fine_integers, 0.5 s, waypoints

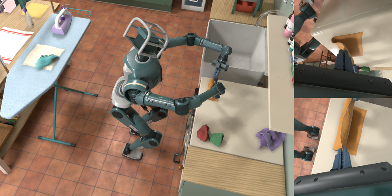R 522 8 908, -8 45 -89, 90 42 13, 2. L 519 173 908, -20 -55 -81, 87 -49 12, 2. Base. Camera 371 -1301 2458, -14 60 -79, 97 24 0
52205,753,90826,-14574,-23688,-5018,157,51948,17347,90770,23152,12960,-6546,184,0,0,0

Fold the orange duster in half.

54898,717,89090,-14468,-22136,-3283,0,54731,17523,89156,22935,13931,-9227,31,25,-11,-1
